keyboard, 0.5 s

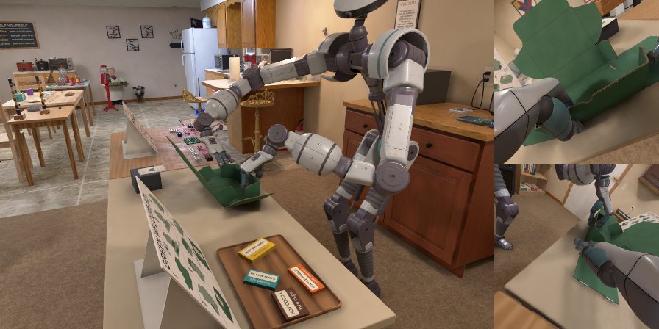R -164 586 1533, 0 100 -1, 44 -1 -90, 36, tips 73 128 92, 38 178 119, 8 190 126. L 5 564 1230, -2 100 1, 90 1 44, 0, tips 20 -44 153, 26 -61 153, 6 -63 152. Base. Camera 586, -1 35 94, 100 2 0

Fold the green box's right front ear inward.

R> d26 s69 x1 middle -1 0 0
